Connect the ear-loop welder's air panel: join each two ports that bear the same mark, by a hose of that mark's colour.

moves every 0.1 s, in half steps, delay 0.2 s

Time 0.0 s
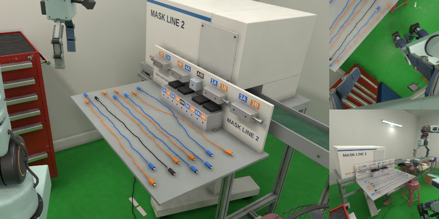C529 R431574468499600499504499400138e417512383

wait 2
B501503502
B502507504
B504511505
B505514506
B505517508
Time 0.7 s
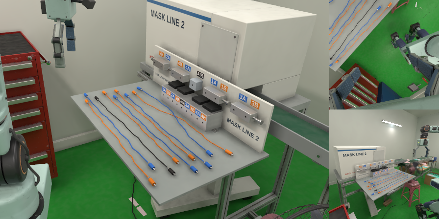C529 R431574471499600499505499400138e417512386

B506519510
B507522511
B508525512
B509528514
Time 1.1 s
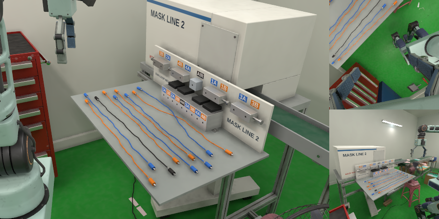C529 R429574479499600499508499400138e418512392

B510530515
B510532516
B511534517
B511535518
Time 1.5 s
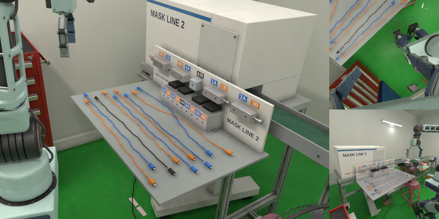C529 R427574493499600499512499401138e419512405

B511536518
B512537518
B512539519
B512539519
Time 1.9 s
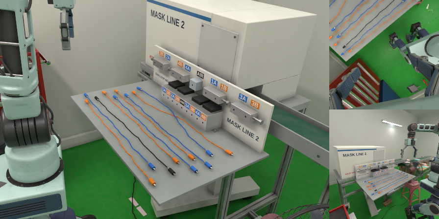C529 R422574511499600499517499402138e419512422

B512539519
B512538519
B512538519
B512537519
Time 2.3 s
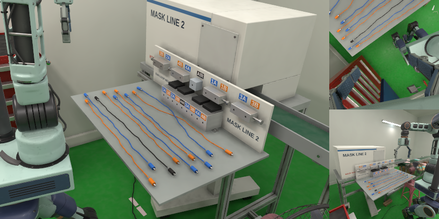C529 R415574532499600499524499403138e418512445

B512537518
B511535517
B510533517
B510531516
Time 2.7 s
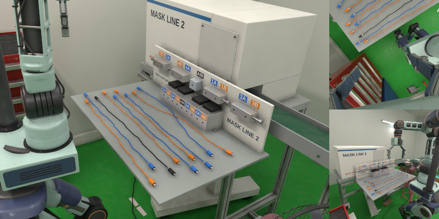C529 R408574549499600499529499404138e416512463

B510529515
B509527513
B508525512
B507522511
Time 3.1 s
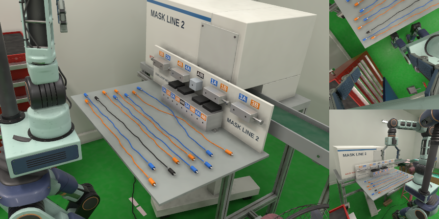C529 R403574561499600498533499406138e414512474

B506519509
B505516508
B504512506
B503509505
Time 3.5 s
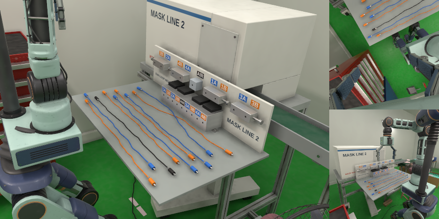C529 R398574571499600498536499407138e412512484

B502506503
hold
hold
hold
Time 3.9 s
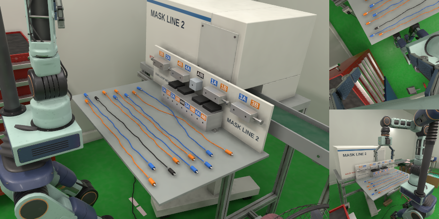C529 R396574574499600498537499407138e411512489

hold
hold
E500496
E500481
E485472
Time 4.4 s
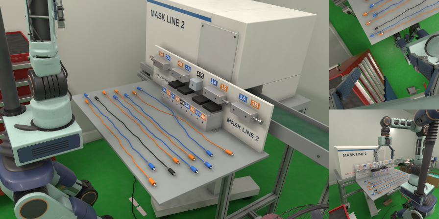C529 R396574574499600499537499407138e411512489

E450477
E411487
E378496
E355499
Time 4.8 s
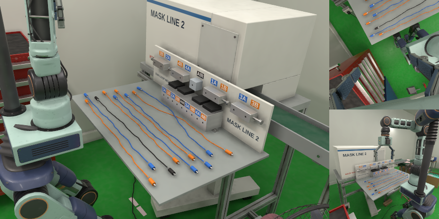C529 R396574574499600499537499407138e411512489

E342500
E337500
E345506
E398548
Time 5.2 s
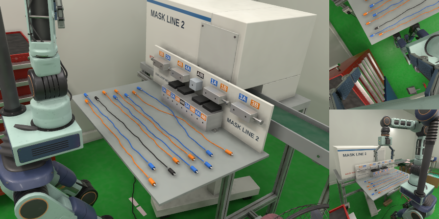C529 R396574574499600499537499407138e411512489

E447581
E482593
E495577
E499548
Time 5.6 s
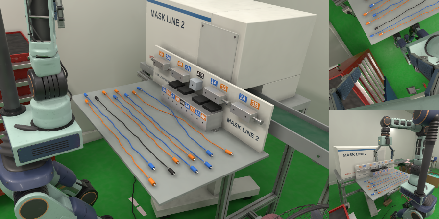C529 R396574574499600499537499407138e411512489

hold
hold
hold
hold
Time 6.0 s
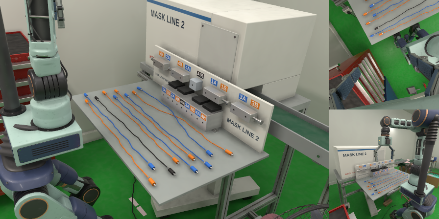C529 R396574574499600499537499407138e411512489

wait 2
R514510509500492500494
R531520519500482498484
R547532529500474498500
R556538535502468498481
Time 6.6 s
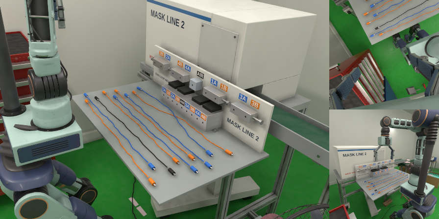C529 R397575575499600499540499408138e411512489

R561542538502466498500
R563540539503466497485
R561540538503464497500
R561542538503464497484
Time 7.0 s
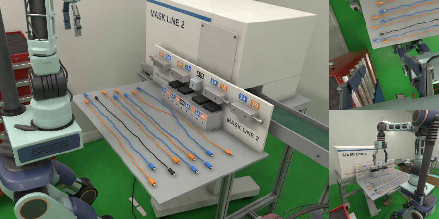C529 R411584583500600499562499422110e408512497

R561542538505464497500
R563542539505464497485
R563542539502464498500
R563542539502464498485
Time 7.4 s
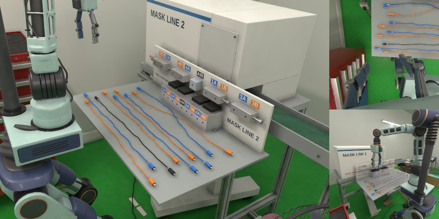C529 R423592590502600501579499439091e406513504

R561542538505464497500
R561540538505464497484e499516551
R561540538504464499500e502520556
R561542538504464499485
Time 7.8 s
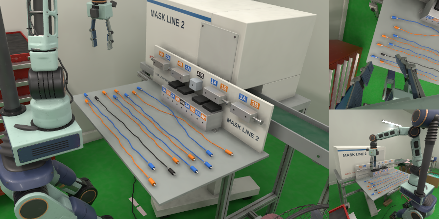C529 R436602599502600503593500463070e406516515

R562542536504466499500
R561542538504464499487
R557544537502464498500
R556546535502464498491
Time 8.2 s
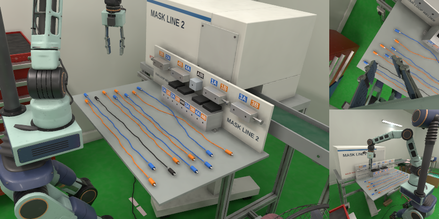C529 R452612608500600506600500492047e410523531

R552550532504466499500
R549554529504466499497
R543560528502464498500
R539564525502464500500
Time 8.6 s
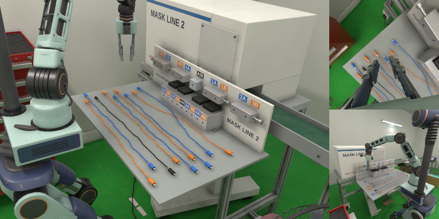C529 R464623615498600507598500519032e418530542

R536568522502464500500
R534572520502464498500e533542536
R528572521502466498500e529544535
R525568518500468498500
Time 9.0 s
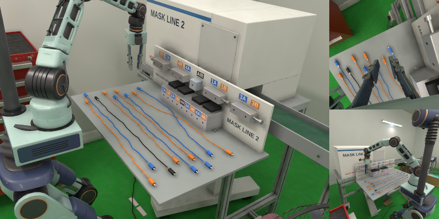C529 R472637621495600507589501546031e427540550

R522554513500474498500
R515538507502484500500
R505518503502492500500
hold
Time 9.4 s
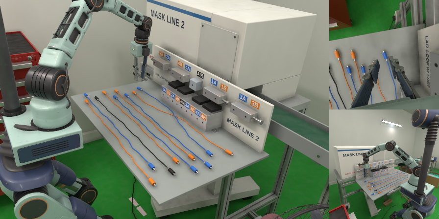C529 R477651624494600506577500564031e433548556

hold
R500500500
R500502500
R500516500
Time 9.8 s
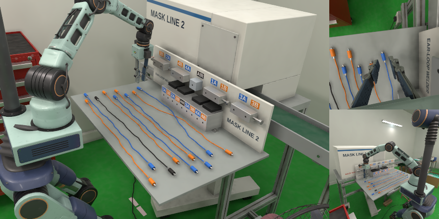C529 R478652625494600507576500566031e433548556

R498532500500498500500
R497542497
R497542497
R500536498
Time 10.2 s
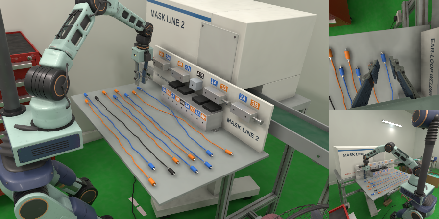C529 R477657624494600506575500566031e434549557

R500528500
R500514500
hold
R500500500
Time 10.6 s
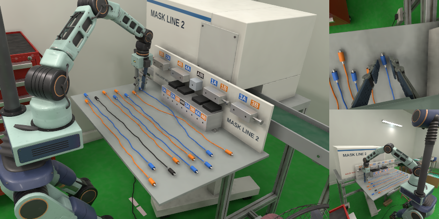C529 R477664624494600506575500566031e435552558

R500500500500500500469
hold
hold
hold
hold
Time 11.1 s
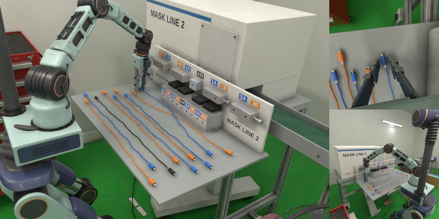C529 R477664624494600507575500566020e435552558

hold
hold
hold
hold
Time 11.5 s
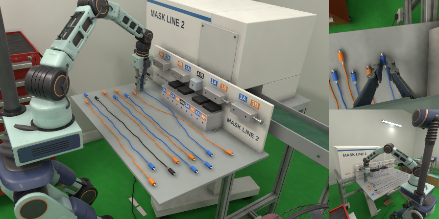C529 R477664624494600507575500566012e435552558

hold
R500476500500504500500
R501448496500510500500
R508422481500518500500
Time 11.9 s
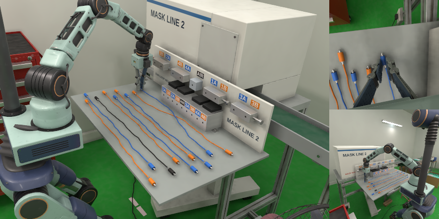C529 R477664624494600506575500566012e435552558

R516412467500526500500e479450467
R520410455500532500500
R522410449498536502500
R524412446498536502500
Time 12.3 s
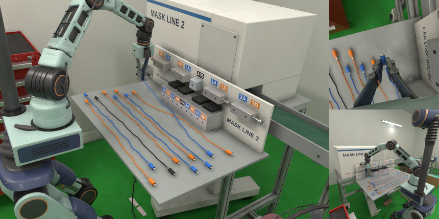C529 R480644618496600509587499550012e430540550

R526414446498536502500
R525424442498538500500
R530436437498538500500
R533450434500536500500
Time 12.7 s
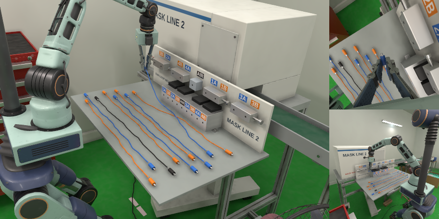C529 R486626606498600509597500524012e427531540

R536462430500536502500e491478467
R537474426498536502500
R540486423498536500500
R545498416500536500500
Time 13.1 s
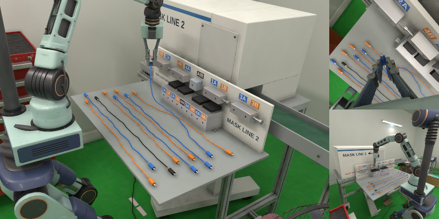C529 R493617590500600509600500496012e426525532

R546508412500536500500
R546518412498536500500
R545526416498536500500
R546536424498536500500
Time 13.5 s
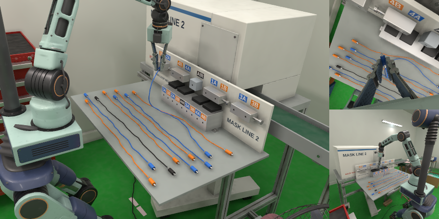C529 R503618571503600509595500469012e427522525

R545546434498536500500e520510513
R543558446500536500500e523518524
R541566456500536500500
R538576466500536498500
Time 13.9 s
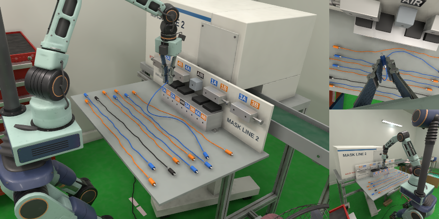C529 R511626558504600507584500446012e431523526

R534584477500536498500
R530584484498534500500
R529580490498530500500
R522564493500524498500
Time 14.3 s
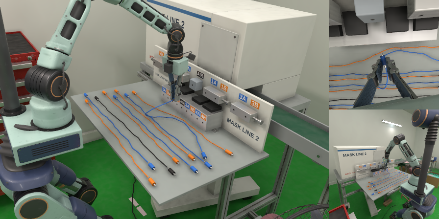C529 R519644551506600506567500425012e439530532

R515546495502516498500
R507522497500508498500
R504506499
R500500500500500500500
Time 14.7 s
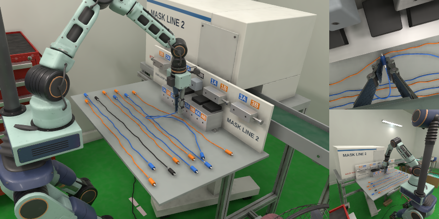C529 R524657549507600505554500416012e446538538

hold
hold
R504500501
R514502501
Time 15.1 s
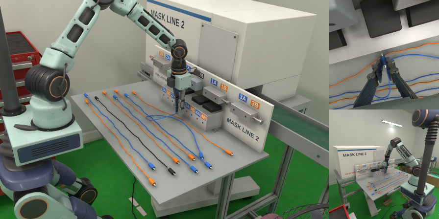C529 R524657549507600505553500415012e446538538

R518502502
R517502506
R518498512502500498500
R523498515503500495500e506510510
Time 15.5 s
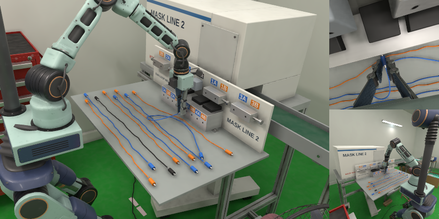C529 R527657550507600504554500416012e449540539

R531496519504500493500
R538496525504500491500
R539496525
hold
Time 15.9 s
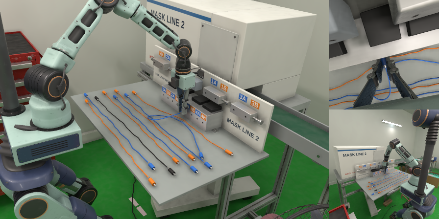C529 R529657551507600504553500415012e450542541

R525496516
R516498510504500493500
R505500503503500497500
R496502499500500498500
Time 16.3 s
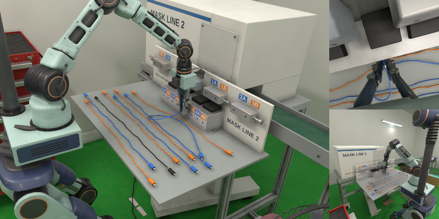C529 R529657551506600504553500415012e450542541

R493502496
R493502496500500500500
hold
hold
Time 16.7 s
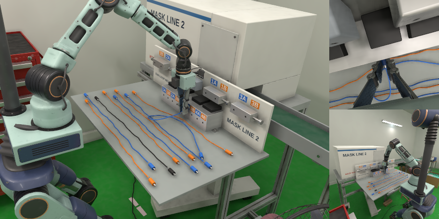C529 R529657551507600505553500415012e449541540

R495502497500500502517
hold
hold
hold
R500494500
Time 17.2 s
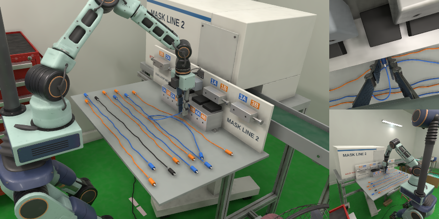C529 R528657550507600504553500415029e449541540

R498472500500506500500
R499452496500514500500
R506448483500522500500
R520456466500530498500
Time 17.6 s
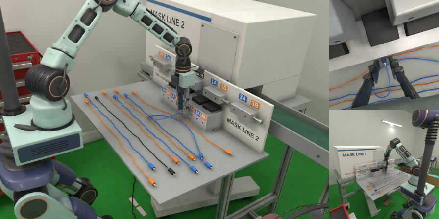C529 R528652550507600504549500413030e447538539

R529476453500534500500
R535492446500536500500e520514500
R537502445500536500500e526520502
R537502445500536500500e529520498
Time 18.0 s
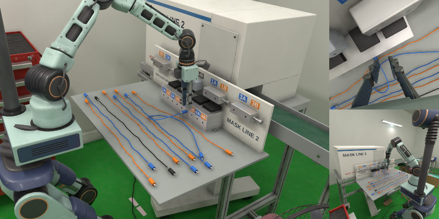C529 R533645541508600502526500403030e448538538

R537500443500536500500e530518496
R537500445500534500500
R536500447500534500500
R539502443498536500500
